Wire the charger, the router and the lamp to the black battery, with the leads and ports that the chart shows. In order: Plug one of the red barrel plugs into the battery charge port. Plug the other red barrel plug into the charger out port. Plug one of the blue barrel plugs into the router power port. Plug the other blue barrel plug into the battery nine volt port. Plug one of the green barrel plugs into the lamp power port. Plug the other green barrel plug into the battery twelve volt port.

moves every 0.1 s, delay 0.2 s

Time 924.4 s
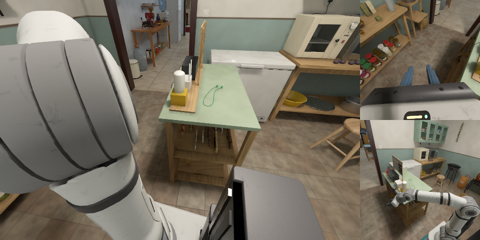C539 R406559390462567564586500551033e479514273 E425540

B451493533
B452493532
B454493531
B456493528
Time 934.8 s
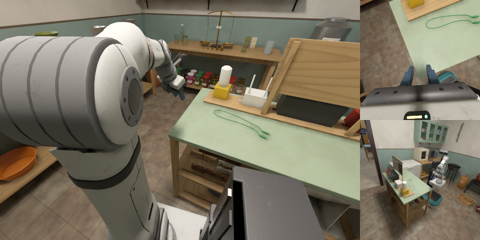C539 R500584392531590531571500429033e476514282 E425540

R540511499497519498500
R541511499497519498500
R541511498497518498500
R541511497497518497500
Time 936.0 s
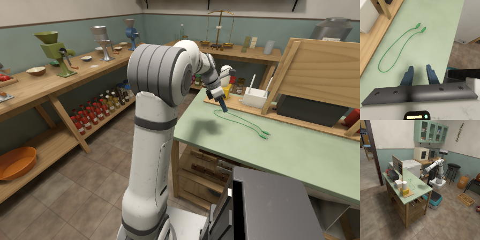C539 R555600391550586486495487401033e492524315 E425540

R542514498500517494500
R542513497500517493500
R542513497500517492500
R542515498501517492500
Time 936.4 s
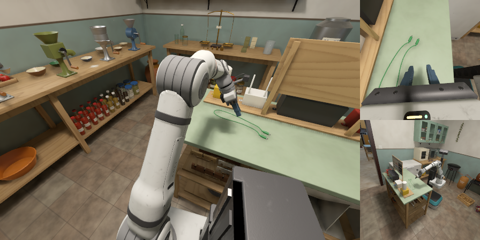C539 R574605390552581473468489406033e502532326 E425540

R542516497501516491500
R540517496501515491500
R536517496501514492500
R527517496500511493500
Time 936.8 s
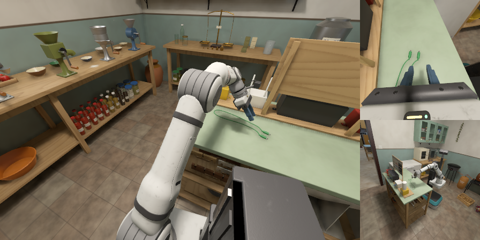C539 R590611389553576462447495415033e511541333 E425540

R517514497499508495500
R508507498
R503503499500501499500
hold
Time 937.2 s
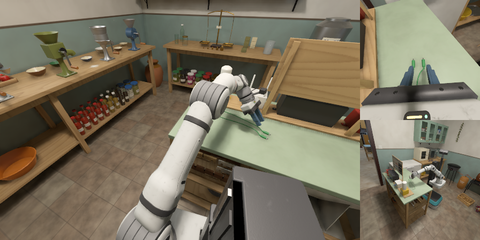C539 R600618388553571454434500425033e520553340 E425540

hold
R502506495
R504514490
R506520487
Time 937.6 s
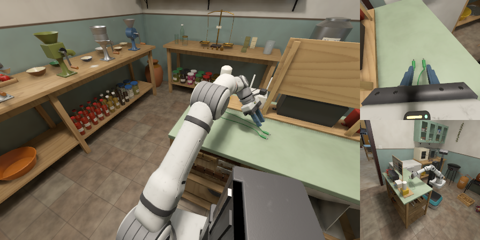C539 R601620387553571454434500425033e520552339 E425540

R506521486
R505517488
R503513493
R502510496
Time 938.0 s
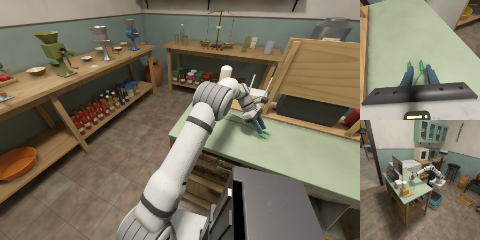C539 R603627382553571454434500425033e521552338 E425540

R502509497
R502508498
R502507499
R501504499
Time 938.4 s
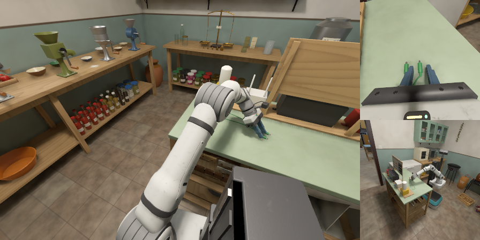C539 R604632380553571454434500425033e523553338 E425540

hold
R500500500
R500500500500500500467
hold
R500500500
